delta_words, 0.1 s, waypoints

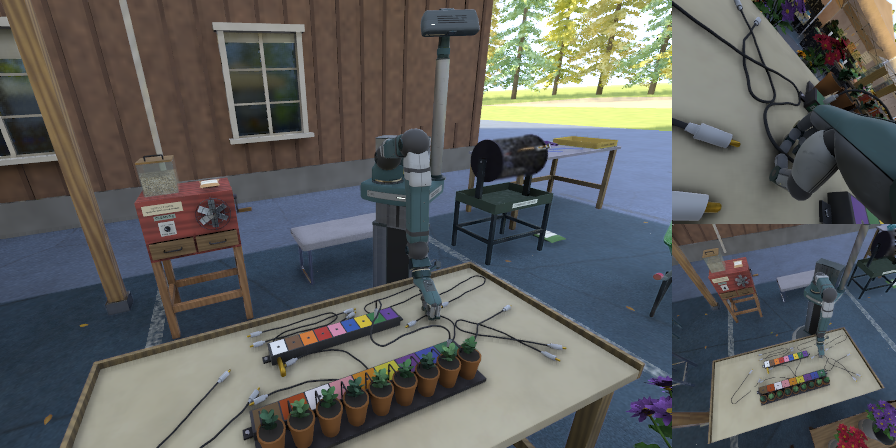R 281 715 912, -8 100 -3, 22 -1 -97, 0, tips 17 34 106, 20 51 107, 6 44 73. Base. Camera 712, -2 37 93, 100 5 0

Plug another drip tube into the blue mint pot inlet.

R right 6 tipaway 0t501506498i501494497m500500495
